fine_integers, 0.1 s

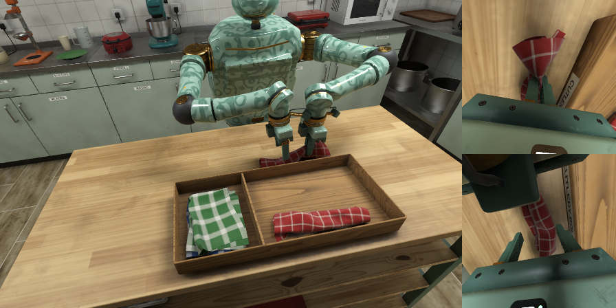R 482 -3 64, -1 14 -99, 100 -2 -1, 67. L 485 98 41, -1 0 -100, 100 -2 -1, 6. Base. Camera 1115 -276 606, -77 11 -63, 19 98 -6
48155,-312,6352,-21702,-21194,-1399,6700,48475,9778,4076,-22442,-21910,101,600,0,0,0

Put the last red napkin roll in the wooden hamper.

48145,475,6183,-21379,-20885,-2002,7900,48439,9740,2918,-22449,-21921,101,615,2,9,-2
